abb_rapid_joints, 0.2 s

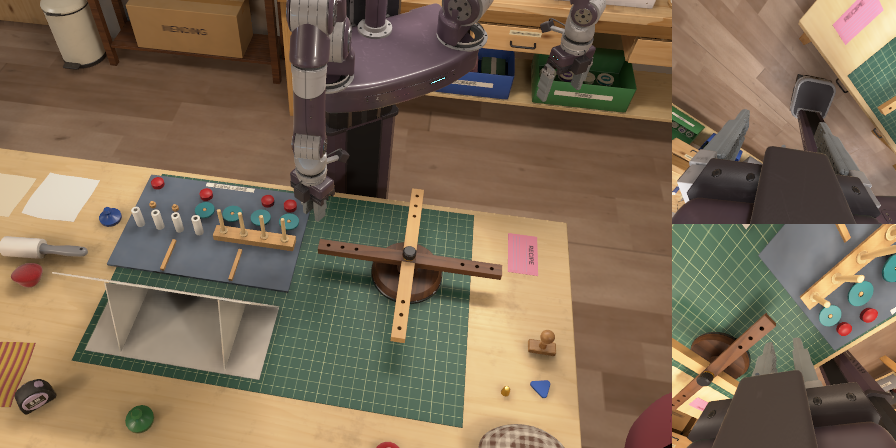R joints 32 2 70 95 3 13 30, 282 -326 173, 0 1 -100, -91 -42 -1, 27. L joints 35 15 6 135 0 25 -35, 285 345 313, 0 0 -100, 0 -100 0, 94. Torso joints 939. Base. Camera 1168 -665 1311, -57 25 -78, 42 91 -1
T_ROB_R: MoveAbsJ [32.2,2.3,69.9,95.3,2.7,12.7,30.5], vmax, fine, tool0;
T_ROB_R: g_MoveTo 26.6;
T_ROB_L: MoveAbsJ [34.8,15.1,5.6,134.9,0.0,24.5,-34.8], vmax, fine, tool0;
T_ROB_L: g_MoveTo 94.0;
Set_torso [939.1];
Set_base [0.0,0.0,0.0];

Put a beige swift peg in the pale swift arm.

T_ROB_R: MoveAbsJ [41.1,1.3,69.1,97.0,0.0,12.8,9.2], vmax, fine, tool0;
T_ROB_L: MoveAbsJ [34.8,15.1,5.6,134.9,-0.1,24.5,-34.7], vmax, fine, tool0;
Set_base [0.2,0.2,0.0];
